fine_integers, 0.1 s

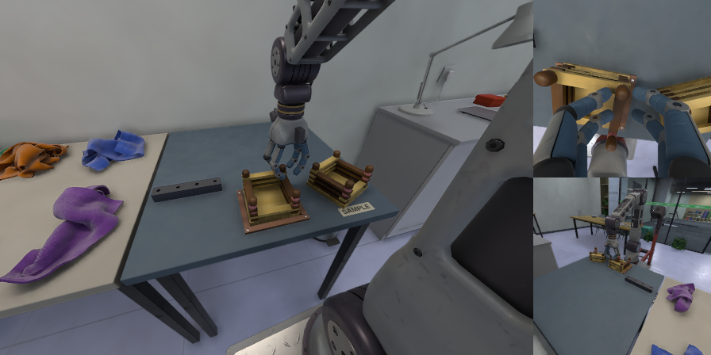R 686 -26 84, 0 0 -100, 11 -99 0, 28, tips 18 -22 147, 18 22 147, -18 21 147, -18 -21 146. Base. Head -20 39. Camera 330 161 375, 73 -27 -63, -34 -94 0
68624,-2604,8397,-31353,-1770,49,2816,1835,-2183,14650,1842,2233,14659,-1842,2121,14681,-1842,-2131,14631,0,0,0,-3500,6789

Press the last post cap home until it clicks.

68626,-2603,8397,-31353,-1771,49,2818,1834,-2241,14700,1842,2219,14664,-1842,2163,14691,-1842,-2118,14684,0,1,0,-3493,6793
